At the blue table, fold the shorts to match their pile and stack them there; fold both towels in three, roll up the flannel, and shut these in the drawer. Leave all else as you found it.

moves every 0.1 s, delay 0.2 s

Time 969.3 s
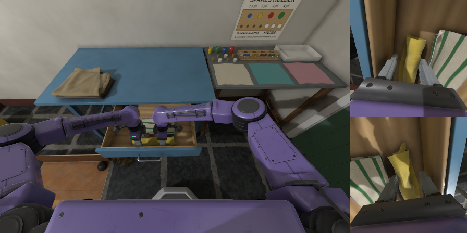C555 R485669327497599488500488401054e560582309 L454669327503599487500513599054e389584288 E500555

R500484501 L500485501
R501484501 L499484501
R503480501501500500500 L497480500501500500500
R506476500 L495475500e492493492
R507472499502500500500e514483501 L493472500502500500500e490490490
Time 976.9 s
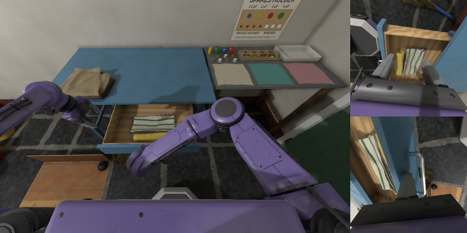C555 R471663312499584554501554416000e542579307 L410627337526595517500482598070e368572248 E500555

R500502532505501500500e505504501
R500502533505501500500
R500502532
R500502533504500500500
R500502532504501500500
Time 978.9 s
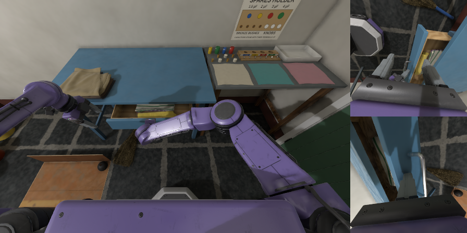C555 R470663354499572570501570428000e543581307 L410626337526595517500482598070e368572248 E500555

R501501530505500500500
R501501530505501500500
R501501530506501500500
R501501529506501500500
R501501525
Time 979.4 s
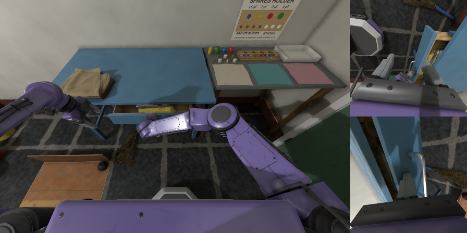C555 R470664363499567574501574433000e541584306 L410627337526595517500482598070e368572248 E500555

R502501522504500500500
R502501520
R502501520503501500500
R502501520503501500500
R502501519
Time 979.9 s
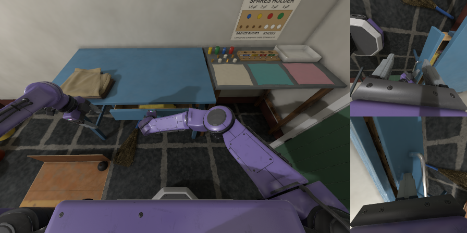C555 R470664371499563578501578437000e538586305 L410627337526595517500482598070e368572248 E500555

hold
hold
R502501507
hold
hold
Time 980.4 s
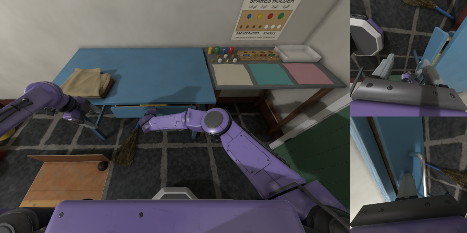C555 R470664376499561579500579439000e537587304 L410627337526595517500482598070e368572248 E500555

hold
R502501508
R502501510
R502501511501501500500
R502501511e498507499
R502501511502501500500
R502501511
R502501511
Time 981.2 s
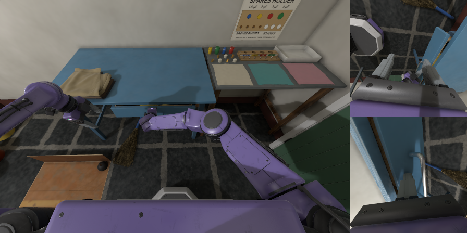C555 R470664377499561579500579439000e536587304 L410627337526595517500482598070e368572248 E500555

R503501511
R503501510
R503501510501501500500
R503501511
R503501511
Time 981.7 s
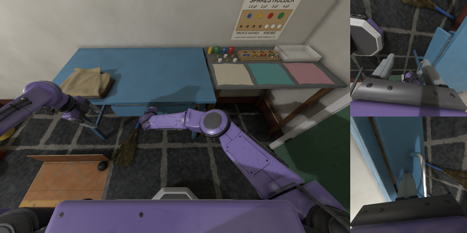C555 R470663379499560580500580440000e536588304 L410626337526595517500482598070e368572248 E500555

R503501511501501500500
R503501511
R503501511502501500500
R503501511
R503501511
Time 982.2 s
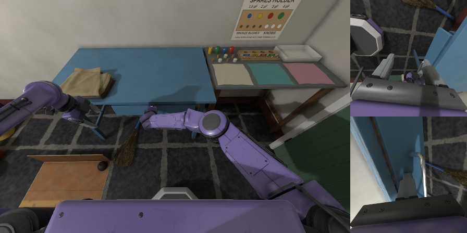C555 R470663381499560580500580440000e535589303 L410626337526595517500482598070e368572248 E500555

R503501511
R504501511
R504501511
R504501511501501500500
R504501511
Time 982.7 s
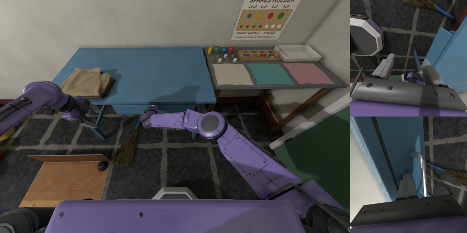C555 R470663383499559581500581441000e534590302 L410626337526595517500482598070e368572248 E500555

R504501511
R504501511501501500500
R504501511
R504501511
R504501511502501500500
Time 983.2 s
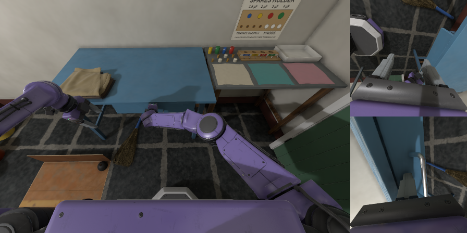C555 R470663385499558581500581442000e533590302 L410626337526595517500482598070e368572248 E500555

R504501513
R505501514
R500502502499500500500
hold
hold
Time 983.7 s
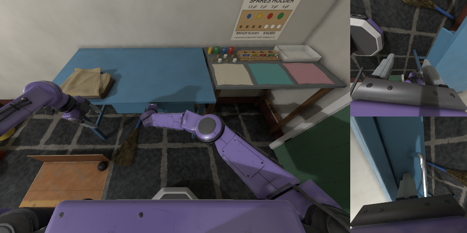C555 R470663386499558582500582442000e532591302 L410626337526595517500482598070e368572249 E500555

hold
hold
hold
R501497495
R501492488499500500500
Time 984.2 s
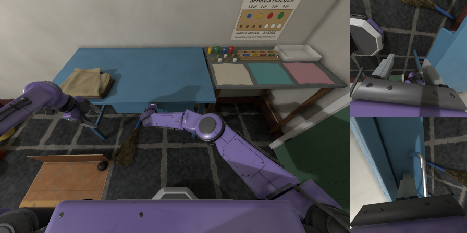C555 R470663385499558581500581442000e532590301 L410626337526595517500482598070e368572248 E500555

R502487480
R502485477499501500500
R502484476499501499500e515484508
R503485477498501499512e514484507
R513484476495500499500e523480511
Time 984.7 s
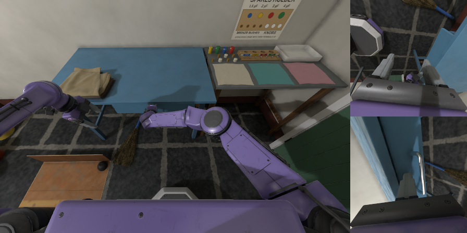C555 R470660380499559581500581441000e537585304 L410627336526595517500483598070e368572247 E500555

R524483475492500500517e532473513
R533480473490500500500e542469513
R535479473489500500512e543469510 Le500499500
R536479473488501500500e542470506
R536480473488501500512e542472503
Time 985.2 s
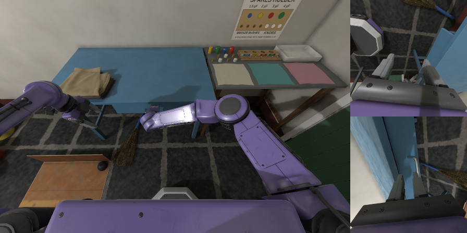C555 R477653369499565576501576435023e548575308 L410627336526595517500483598070e368572248 E500555

R536480473488501500500e542473500
R536480473488500500508e541477498
R537483475488499501500e544479495
R538484477488499502507e548482492
R539486480488498503500e551486489
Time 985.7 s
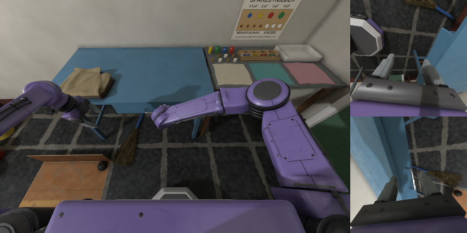C555 R492644357499576565500565424055e566563310 L410626336526595517500483598070e368572248 E500555

R540486481488498504508e551490486
R541486481488498504500e552491482
R540486481488498504508e551492479
R540486480488498504500e549494476
R540486480488498504508e548496473
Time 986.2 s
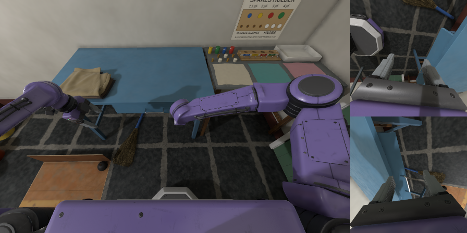C555 R508637348494586551500551414070e587557305 L410627336526595517500483598070e368572248 E500555

R540486480488498504500e547498470
R540485481488498504508
R540485481488498504500
R538486482489498504500
R527490486492499503500
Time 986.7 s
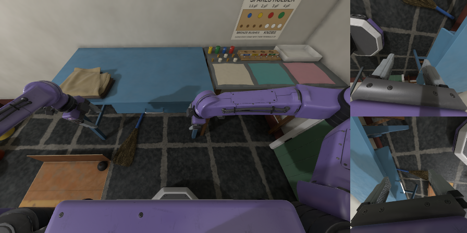C555 R524631340487593536500536407094e607555293 L410626336526595517500483598070e368572248 E500555

hold
hold
hold
hold
hold
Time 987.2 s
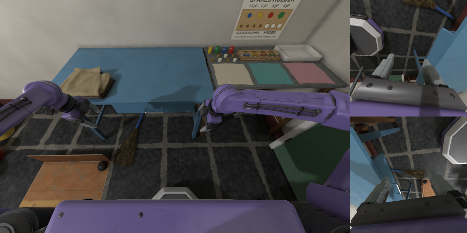C555 R534627335482595526500526404094e617556284 L410626336526595517500483598070e368572248 E500555

hold
R501500500
hold
R501500500
R501500500
hold
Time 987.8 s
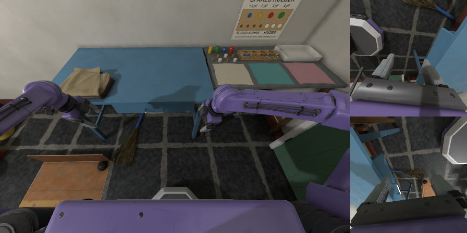C555 R535627335483595526500526403094e617556284 L410626336526595517500483598070e368572248 E500555

hold
hold
hold
hold
hold
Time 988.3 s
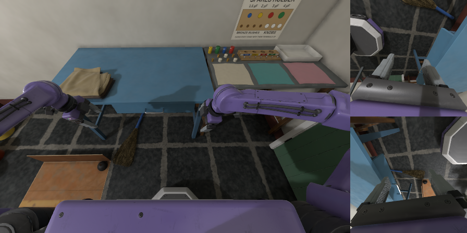C555 R535627335483595526500526403094e617556283 L410626336526595517500483598070e368572248 E500555

hold
hold
hold
